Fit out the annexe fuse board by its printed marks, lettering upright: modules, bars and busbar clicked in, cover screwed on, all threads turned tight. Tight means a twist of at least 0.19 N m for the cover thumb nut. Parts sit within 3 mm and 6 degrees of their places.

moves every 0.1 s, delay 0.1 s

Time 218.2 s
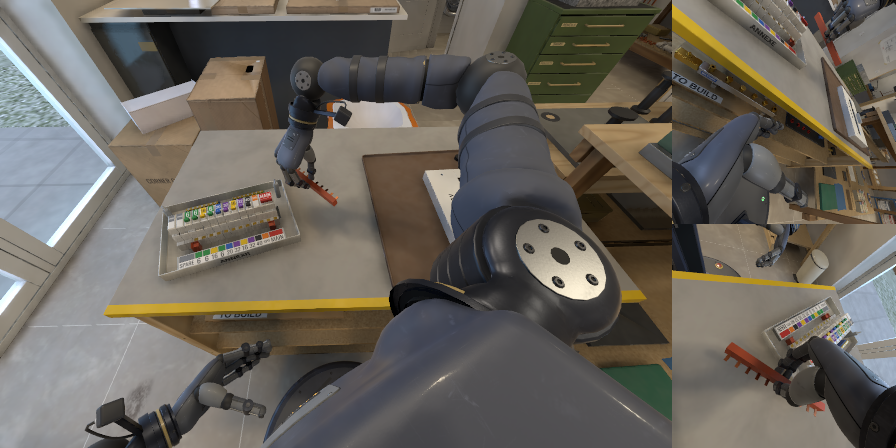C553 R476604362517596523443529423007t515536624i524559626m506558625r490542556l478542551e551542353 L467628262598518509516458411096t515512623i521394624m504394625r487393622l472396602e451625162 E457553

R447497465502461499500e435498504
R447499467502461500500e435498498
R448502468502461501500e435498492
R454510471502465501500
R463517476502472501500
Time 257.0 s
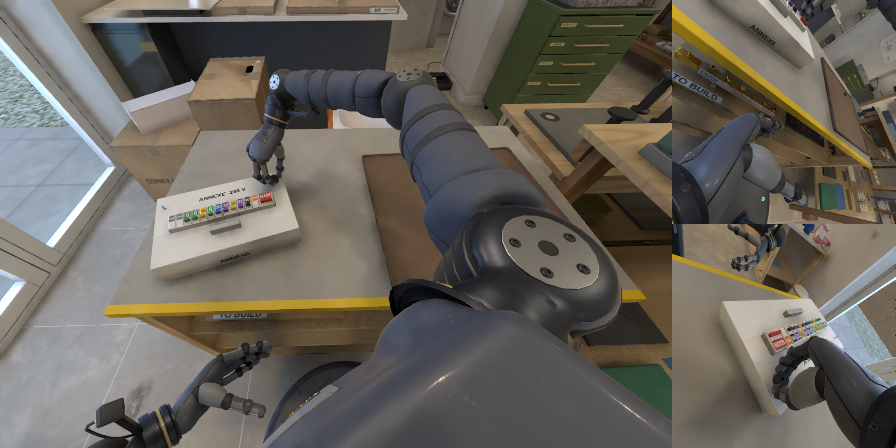C553 R458614378500600500423500436017t515531624i524562625m506564625r490543556l478542551e541549354 L466628262598518509516458410096t515512623i521394624m504394625r487393622l472396602e450625162 E457553

R500502499500546501500
R499502499500540501500e523481496
R499502500500534501500
R499502500500529500500
R500502500500527500500
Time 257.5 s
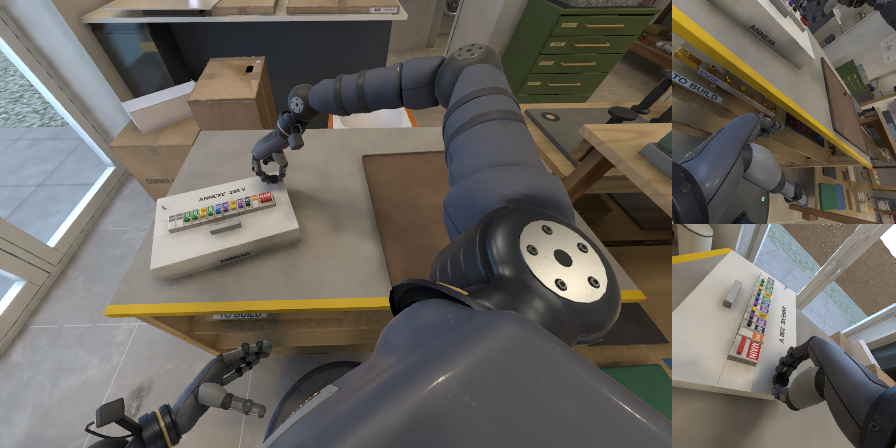C553 R458614377499600500400499507017t515531624i524562625m506564625r490543556l478542551e552539352 L467628262598518509516458410096t515512623i521394624m504394625r487393622l472396602e450625162 E457553

R500502499500526500500e496482498
R500502499500526500500e498492499
R500502500500527500500e500505501
R499502500500527500500e501514502
R499501500501527500500e498519503
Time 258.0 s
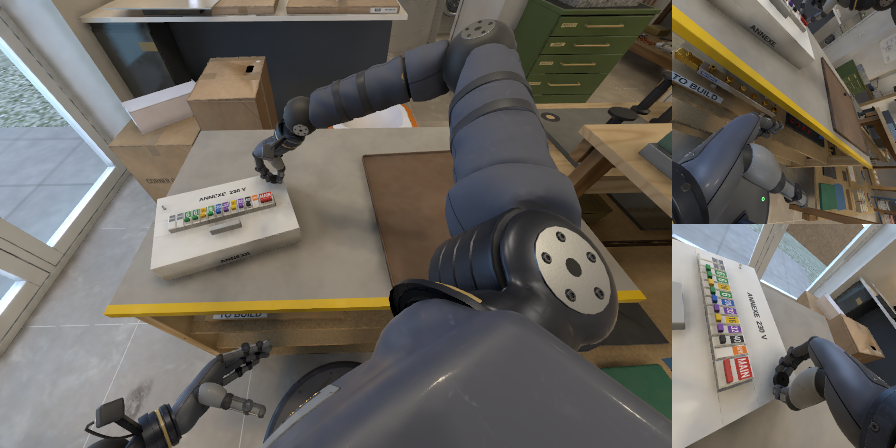C553 R458614377500600501415499553017t514531624i524562625m506564625r490543556l478542551e552537352 L467629262598518509516458410096t515512623i521394624m504394625r487393622l472396602e450625162 E457553

R499501500501536500500e492522504
R499502501500549500500
R499501501500555500500
R499501501500557500500
R499501501501557500500e447502499
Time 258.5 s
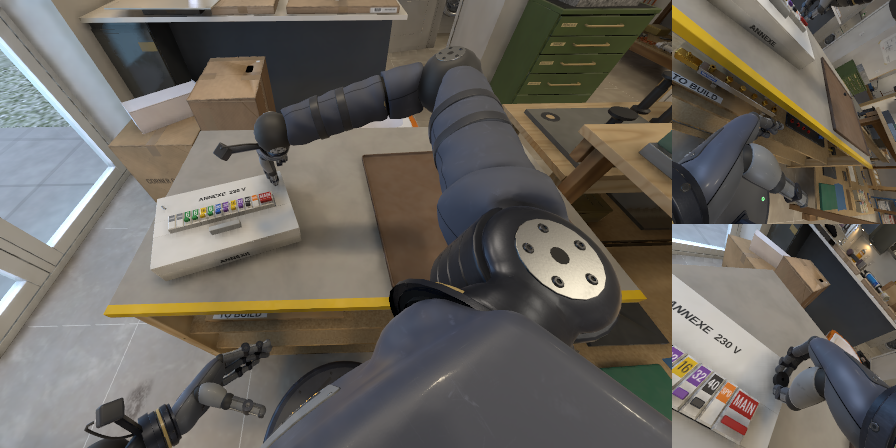C553 R457614377500600501481500598017t514531624i524561625m506564625r490543556l478542551e538544354 L467628262598518509516458410096t515512623i521394624m504394625r487393622l472396602e450625162 E457553

R499501501501557499500e444499495
R500501501500557499500t504517495
R500501501500557499500e453511490
R500501501500557499500e455508487
R500502500500556499500e457499485 Le500500500
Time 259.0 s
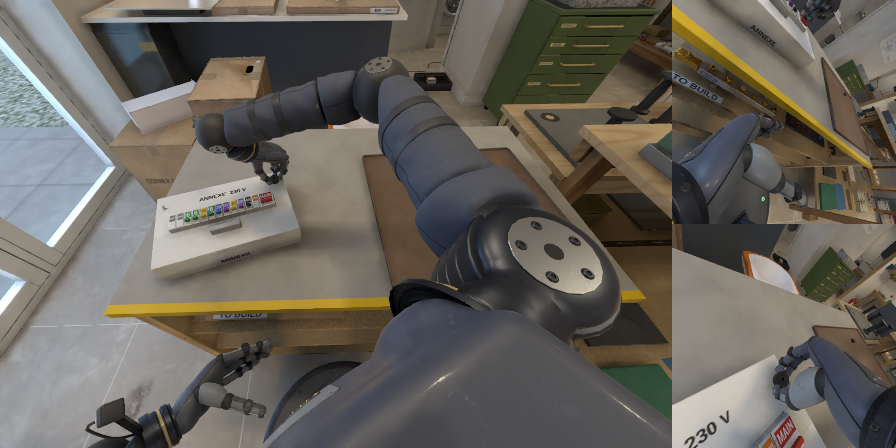C553 R457614377501600500577499564017t514531624i524562625m506564625r490543556l478542551e511547350 L467628262598518509516458411096t515512623i521394624m504394625r487393622l472396602e450625162 E457553

R500501500500540500500e470495488
R500501500500517500500
hold
hold
hold
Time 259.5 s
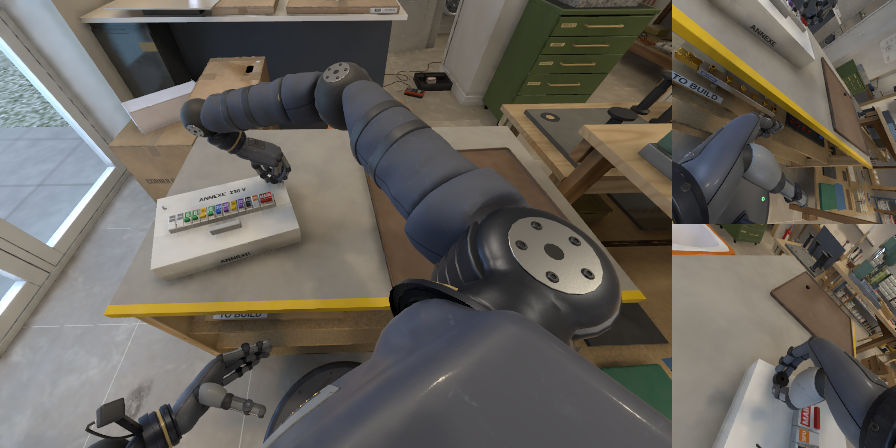C553 R457614377502600500598499522017t515531624i524562625m506564625r490543556l478542551e503546347 L467629262598518509516458411096t515512623i521394624m504394625r487393622l472396602e451625162 E457553

R502501499500510501500e497500499
R504500499500518501500t502512496i499494498m500493497e495497497
R503500499500512500500t500504499i500498499m500498499e495498498
R502500499500502500500t499500500i500501500m500502500
Rt499499500i500503501m500503501
